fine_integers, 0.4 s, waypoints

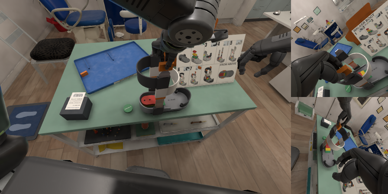R 431 -266 369, -3 -10 -99, 48 87 -10, 23, tips 12 21 104, 20 57 105, 5 57 105, -8 34 56, -18 32 50. L 443 -16 361, 3 -1 -100, -93 -36 -2, 9, tips 12 -28 105, 20 -49 106, 5 -50 105, -9 -36 47, -18 -35 42. Base. Head 8 54. Camera 126 8 606, 58 8 -81, 14 -99 0
43074,-26607,36860,-7709,-30354,1590,2279,1216,2139,10423,2046,5676,10537,537,5679,10509,-809,3368,5562,-1795,3245,4988,44267,-1565,36105,-25791,17783,-457,851,1191,-2811,10457,1972,-4855,10583,486,-4989,10518,-885,-3567,4712,-1843,-3535,4239,0,0,0,1385,9431

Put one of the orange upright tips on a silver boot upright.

43096,-26627,36844,-7709,-30355,1579,2276,1214,2147,10423,2048,5680,10468,534,5683,10506,-812,3361,5565,-1753,3261,4944,44251,-1501,34985,-25787,17775,-439,0,1546,-5008,9558,1749,-3624,10084,426,-4079,10044,-903,-3582,4704,-1809,-3537,4224,12,-16,5,1391,9430
